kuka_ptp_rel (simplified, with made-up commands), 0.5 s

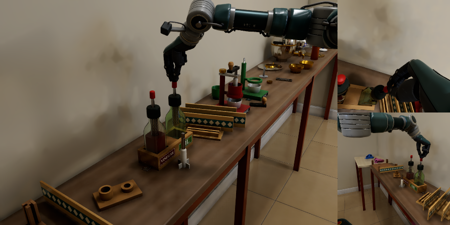R joints 123 102 -116 97 -123 69 -132, 414 -616 253, 2 0 -100, 66 -75 1, 0, tips 15 43 124, 23 53 125, 6 48 124, -10 41 60, -21 40 55. Torso joints 710. Base. Camera 320 278 533, 12 -90 -41, -99 -11 -4

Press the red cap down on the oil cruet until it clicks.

PTP_REL {A1 0.25, A2 -0.08, A3 3.49, A4 1.13, A5 0.47, A6 3.74, A7 -0.68}
GRIP(21.8)
SET_thumb({thumb_x -1.2, thumb_y -20.8, thumb_z 2.7})
SET_index({index_x 1.0, index_y 14.6, index_z 1.3})
SET_middle({middle_x 0.5, middle_y 19.8, middle_z 1.8})
SET_ring({ring_x 0.2, ring_y -1.4, ring_z 4.2})
SET_little({little_x -0.3, little_y -0.9, little_z 4.9})
SET_base({forward 0.0, left 0.1, turn_left 0.06})
